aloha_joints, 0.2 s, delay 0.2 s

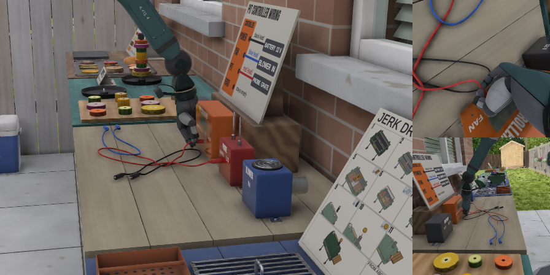R joints 22 74 71 21 -98, 614 -266 31, 3 -65 -76, 33 72 -61, 0, tips 19 39 104, 19 54 106, 6 43 68. Torso joints 788. Base. Camera -381 -1611 514, 59 77 -26, 80 -61 1
[0.390, 1.287, 1.246, 0.371, -1.716, 0.00, 0.019, 0.039, 0.104, 0.019, 0.054, 0.106, 0.006, 0.043, 0.068, 0.788, 0.000, 0.000, 0.000]

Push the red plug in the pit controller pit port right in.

[0.391, 1.298, 1.207, 0.390, -1.715, 0.00, 0.021, 0.054, 0.094, 0.023, 0.037, 0.095, 0.006, 0.043, 0.064, 0.788, 0.000, 0.000, 0.000]
